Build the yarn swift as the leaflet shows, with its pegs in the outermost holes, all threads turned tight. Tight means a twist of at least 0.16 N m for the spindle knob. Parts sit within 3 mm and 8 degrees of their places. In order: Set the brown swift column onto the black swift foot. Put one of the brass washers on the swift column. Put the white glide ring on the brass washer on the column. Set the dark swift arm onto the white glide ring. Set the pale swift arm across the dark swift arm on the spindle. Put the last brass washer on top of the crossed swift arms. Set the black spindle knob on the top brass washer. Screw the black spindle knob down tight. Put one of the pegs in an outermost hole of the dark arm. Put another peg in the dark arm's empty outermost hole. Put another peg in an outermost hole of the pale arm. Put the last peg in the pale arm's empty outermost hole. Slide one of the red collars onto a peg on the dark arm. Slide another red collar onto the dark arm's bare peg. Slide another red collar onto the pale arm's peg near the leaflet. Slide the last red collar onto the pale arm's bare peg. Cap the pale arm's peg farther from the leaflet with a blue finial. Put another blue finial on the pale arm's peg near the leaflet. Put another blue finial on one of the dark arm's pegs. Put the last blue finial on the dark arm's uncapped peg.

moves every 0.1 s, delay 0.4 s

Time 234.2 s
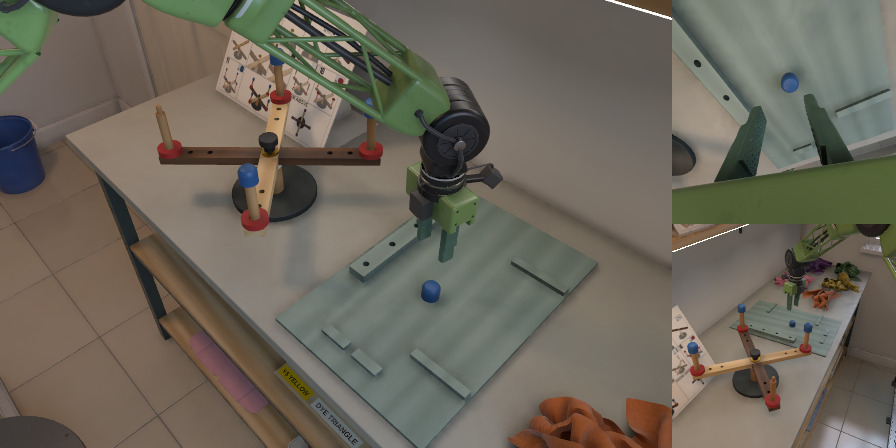C544 R536667406502600502549500413046e438538392

hold
hold
hold
R500508500
R500517500
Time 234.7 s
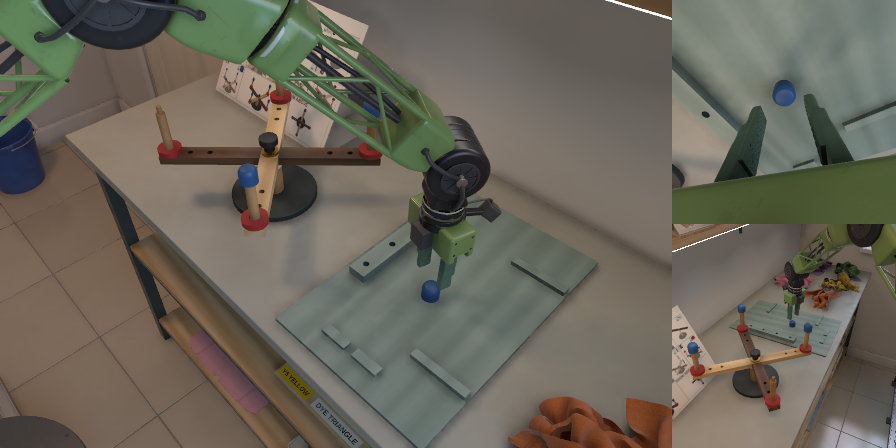C544 R536679404500600500546500411046e444547392

R501523500
R500524500
R500520500
R500514500
R500508500
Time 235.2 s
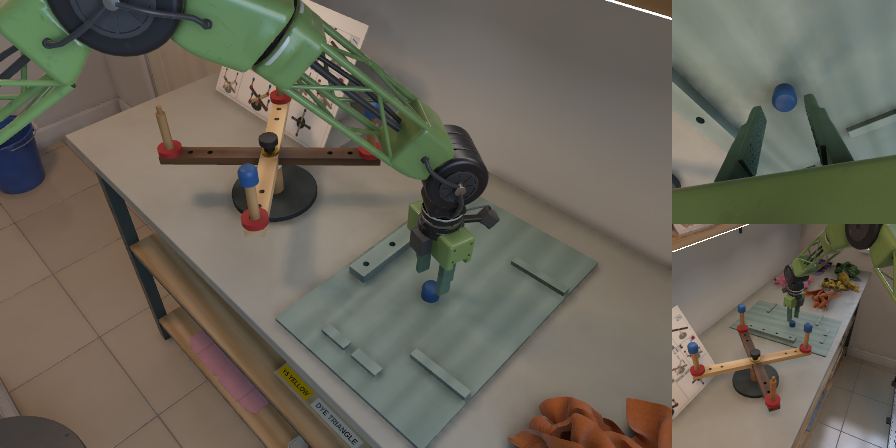C544 R536684404500600500546500411046e445549393

hold
R500500500
R500500500500500500480
hold
R500500500
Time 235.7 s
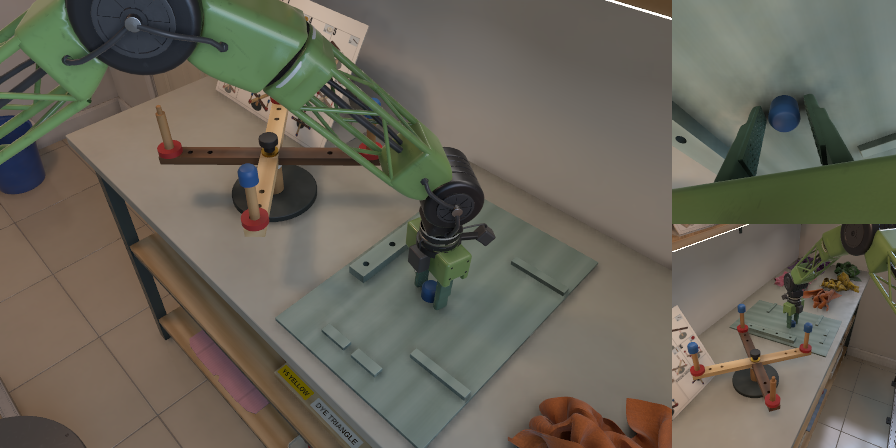C544 R536692404500600500546500411046e448554393

hold
hold
hold
R500500500500500500493
R500500500500500500504
hold
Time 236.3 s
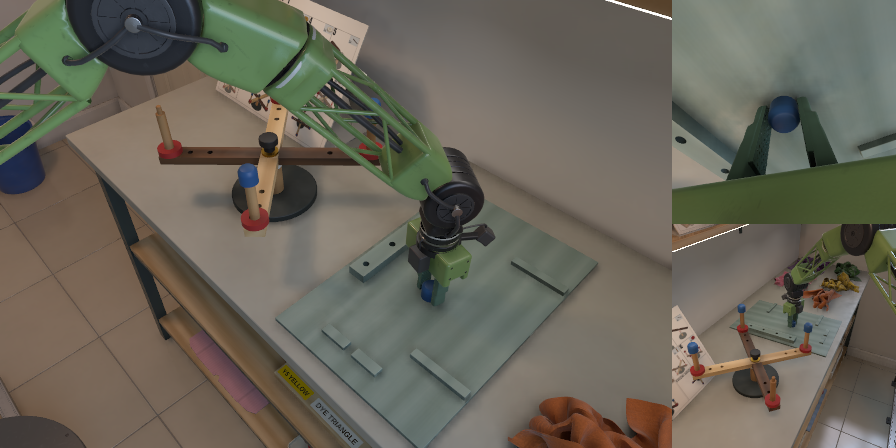C544 R536692404500600500546500411031e448554393

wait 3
R500489500
R498476501
R491463505
R485457510
R475457515
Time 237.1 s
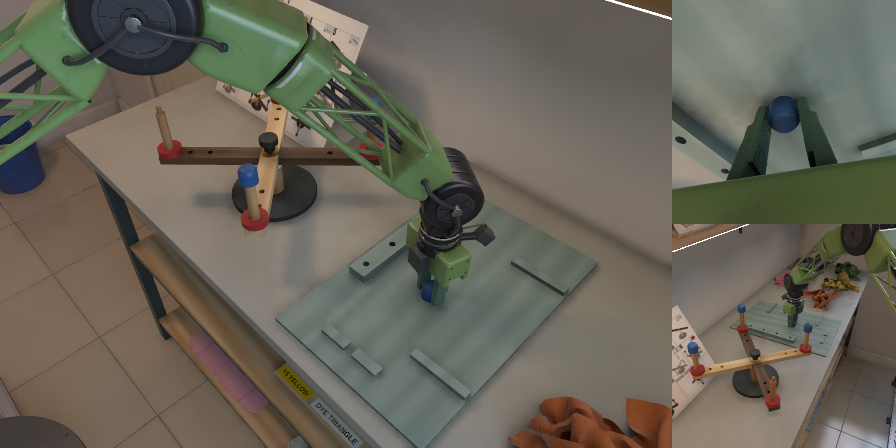C544 R536692404500600500546500411031e448554393

R468464519
R463472523
R459477525
R458480526
R457483527
